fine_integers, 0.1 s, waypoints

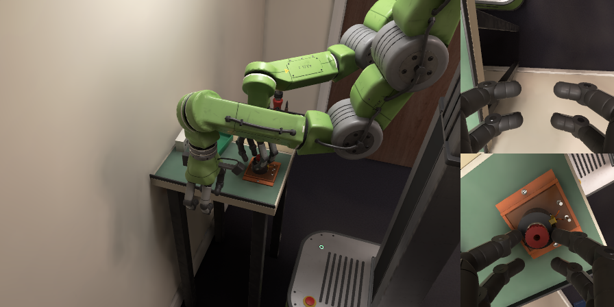R 381 95 59, 0 0 -100, -88 48 0, 31, tips 18 -24 147, 18 24 147, -18 23 146, -18 -23 146. L 435 326 100, 0 0 -100, -4 100 0, 31, tips 18 23 131, 18 -23 131, -18 -22 130, -18 23 130. Base. Camera 168 885 761, 27 -72 -64, -94 -34 0
38142,9488,5922,16066,-26985,31,3125,1835,-2364,14694,1842,2361,14652,-1842,2337,14642,-1842,-2310,14633,43541,32562,9993,-567,31401,19,3053,1839,2304,13118,1842,-2349,13077,-1842,-2239,13025,-1842,2256,13024,0,0,0

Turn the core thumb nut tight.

37151,9618,5957,22686,-21704,34,3184,1835,-2371,14692,1842,2333,14745,-1842,2361,14636,-1842,-2334,14627,43587,32567,9970,-335,31397,16,3037,1839,2298,13118,1842,-2414,13075,-1842,-2227,13014,-1842,2244,13013,-20,46,2
